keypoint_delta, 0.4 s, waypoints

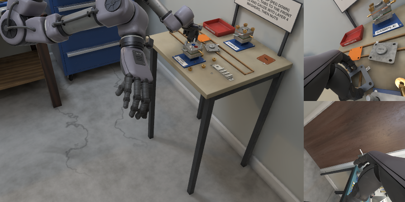R -44 506 564, -36 87 -34, 56 -10 -82, 96, tips 15 -12 123, 26 105 124, 5 106 125, -16 106 122, -40 102 103. L 230 773 1344, 1 100 1, -47 2 -88, 52, tips 14 -14 124, 24 -80 125, 5 -83 125, -11 -40 58, -27 -37 54. Base. Camera 797, 2 66 75, 100 -3 0

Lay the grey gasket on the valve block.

R500500500t500500500 L500454498505499514496500486t502483497i499507499m500508498r500499498l500498497 B500500500
